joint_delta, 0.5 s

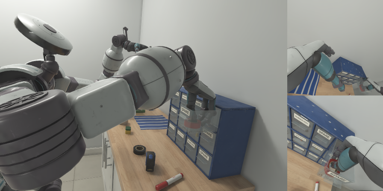R joints 143 73 -92 110 77 -74 39, 731 -404 1105, 4 0 -100, 100 -1 4, 6, tips 21 43 153, 30 71 155, 5 68 154. L joints 100 42 -16 117 76 -85 95, 689 142 1331, 12 -91 -40, -97 -19 12, 119, tips 21 14 152, 30 -130 154, 6 -130 154. Torso joints 343. Camera 318 -936 1335, 32 92 -23, 95 -31 8

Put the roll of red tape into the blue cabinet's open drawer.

R492502500499502505494494t501512497i499492497m500497498 Lt500500500
